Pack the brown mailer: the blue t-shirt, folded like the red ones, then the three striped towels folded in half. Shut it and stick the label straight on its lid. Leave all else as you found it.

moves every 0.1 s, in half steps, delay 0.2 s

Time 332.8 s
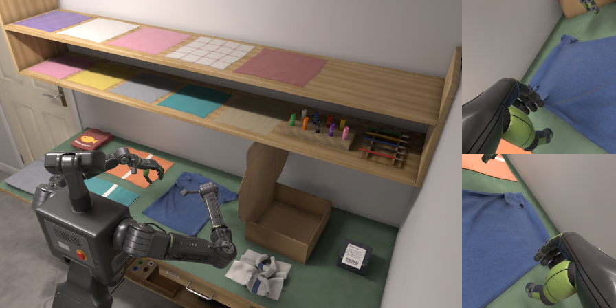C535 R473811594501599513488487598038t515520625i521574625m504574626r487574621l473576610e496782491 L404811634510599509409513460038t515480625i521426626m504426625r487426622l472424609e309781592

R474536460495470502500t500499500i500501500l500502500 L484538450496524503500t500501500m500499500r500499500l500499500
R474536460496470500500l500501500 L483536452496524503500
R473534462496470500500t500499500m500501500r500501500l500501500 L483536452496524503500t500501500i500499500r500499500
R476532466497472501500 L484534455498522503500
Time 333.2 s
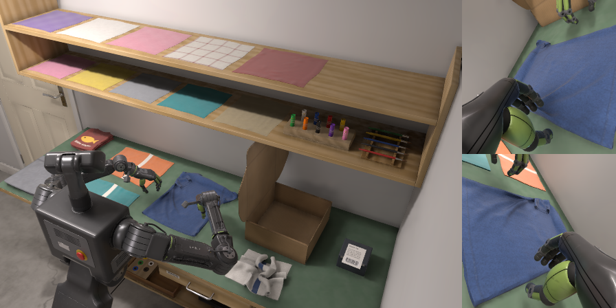C535 R467819586498600509466490594040t515520625i521575625m504575626r487575621l472577609e497783485 L401820624509600504403510477040t515480625i521426626m504425625r487425622l472423609e304783589

R480528470496476503500 L487528461498520503500
R485518478497484501500 L490518472497514501500
R489510487497490501500 L494512483497508501500
R494504494
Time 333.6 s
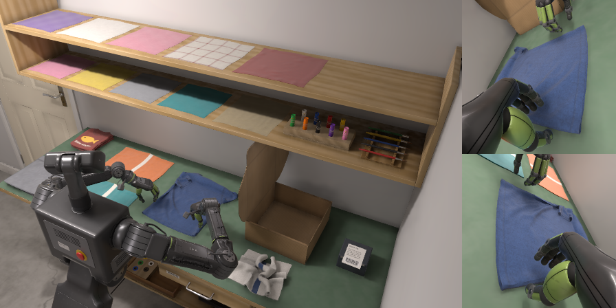C535 R463826579496600507449492585041t514519624i521575625m503575626r487576621l473578609e497784482 L398827615507600501401507492041t515481625i521425626m504425625r487424622l472423609e301785587

R499500497500498500500
hold
hold
R498502499 L499502497
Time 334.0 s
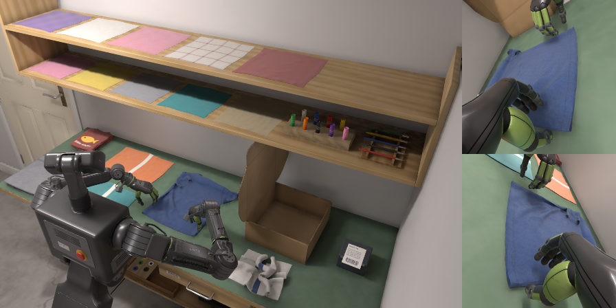C535 R462827578496600506446493584041t514519624i521575625m503575626r487576621l472578609e496784482 L398828614507600500400507494041t515481625i521425626m504425625r487424622l472423609e301785587

R498506499 L498508499
R499516497 L498518499
R501524498 L499524497
R501528498 L501528498e503504499
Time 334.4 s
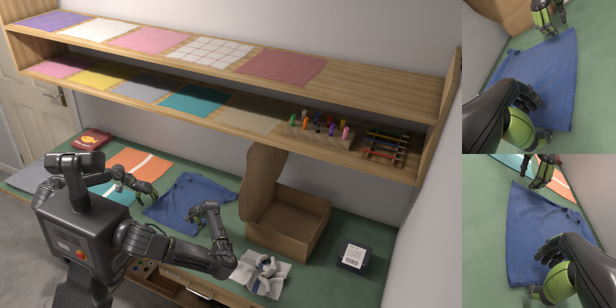C535 R462828578496600506446493584041t514519624i521575625m503575626r487576621l472578609e496784482 L398829614507600500400507494041t515481625i521425626m504425625r487424622l472423609e301786587

R499526497 L500526500e503504499
R499520497 L498518499
R499512497 L499510497
hold
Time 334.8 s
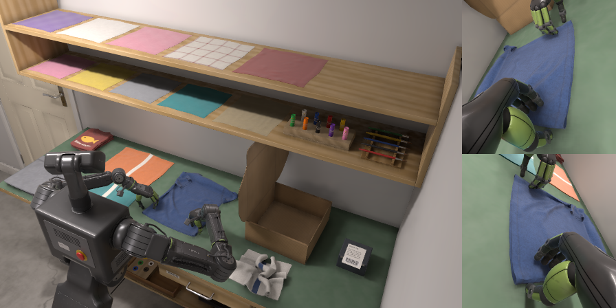C535 R462835578496600506446493584041t514519624i521575625m503575626r487576621l472578609e495787482 L398836614507600500400507494041t515481625i521425626m504425625r487424622l472423609e301787586

Rt500501500m501499500r500496500l500496500 Lt500498500i500501500m500501500r500504500l500504500
R498506499t501506499i500497499m501498499r500494500l500493500 Lt501494499i500503499m500502499r500507500l500506500
Rt501511498i500494499m500496499l500494500 L503502499t501489498i500506499m500503499r500506500
R497506501t501516497i500492499m500495499 L503502499501500498500t501484497i500508499m500504499
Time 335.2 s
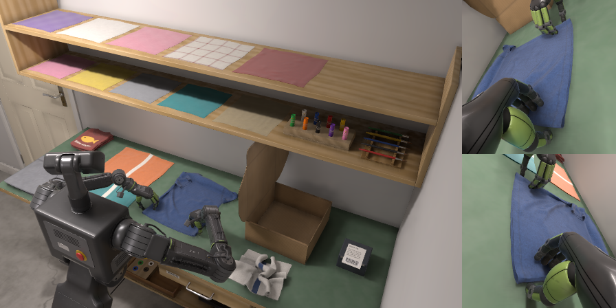C535 R462835578497600506446493584041t515519624i521575625m504575626r487574621l472576609e495787482 L398836614507600500400507495041t515481625i521425626m504425625r487426622l472425609e302787586

R496504503t501514498i500495500m500497500 L505502498t501488498r500501500
R494504503t501515497i500495499m500497499r500498500l500498500 Lt501488497i500507499m500505499r500502500l501502500
R495502502502500501500t501511498i500494499m500496499r500496500l500496500 L501498498t501491498i500506499m500505500r500504500l501504500
Ri500495499m500496500r500495500l500496500 L501496498i500505499m500505500r500504500l500504500
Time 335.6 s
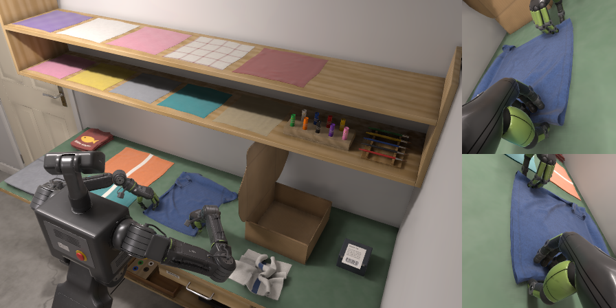C535 R462835579497600506446493584022t516532622i521567624m504570624r487570621l472571609e495787483 L399837614507600501400507495020t516467622i521433624m504429624r487431622l472429609e302788586

R497500498t500505499l500496500 Lt500495499i500504499m500504500r500504500l500504500
R496500500t500504499i500496499m500496500r500496500l500497500 L503498499499500497500t500496499i500504499m500504499r500504500l500504500
R497500501502500501500t500504499i500496500m500496500l500497500 L503498499
R497500501i500496500r500497500l500497500 L504498497t500497500i500503500m500503500r500503500l500503500
